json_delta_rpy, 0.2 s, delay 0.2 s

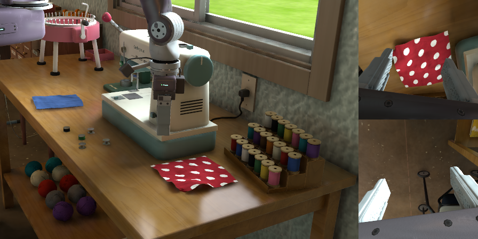R 405 -100 1009, 0 0 -100, 0 100 0, 94. L 423 345 898, 1 0 -100, -78 62 -1, 76. Camera 1231 -336 1299, -70 63 -35, 66 75 4

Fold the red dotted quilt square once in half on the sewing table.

{"left": {"position": {"x": 1.0, "y": 0.5, "z": -14.4}, "rotation": {"roll": -0.3, "pitch": 0.0, "yaw": -7.9}, "grip": 0.73}}
